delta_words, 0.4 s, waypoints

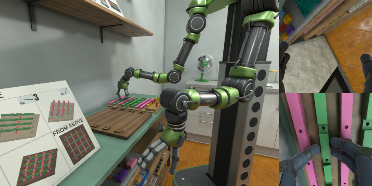R -141 304 1203, 0 100 0, 91 0 -41, 18, tips 0 -19 146, 12 17 147, -12 17 147. L 65 349 433, -46 86 -24, 76 51 39, 126, tips 0 75 145, 12 -74 147, -12 -74 147. Base. Camera 336, 0 21 98, 100 0 0

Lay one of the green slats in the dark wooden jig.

R down 4 cw 1 close 1t500502500i500498500m500498500 L near 1 tipaway 0 B500500500
